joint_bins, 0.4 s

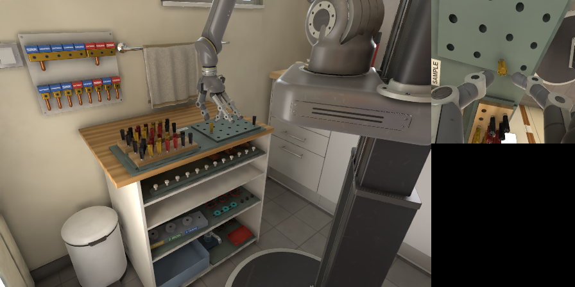R joints 39 47 10 107 -25 35 167, 489 -265 99, -5 1 -100, -97 24 5, 26, tips 0 -26 176, 30 124 157, 0 23 178, -30 125 157. Torso joints 870. Base. Camera 63 660 485, 36 -82 -45, -91 -40 1

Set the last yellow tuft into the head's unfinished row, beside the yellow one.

118 136 117 125 140 118 89 26 128 133 127 128 128 128 128 125 128 128 128 128 128 128 128 128
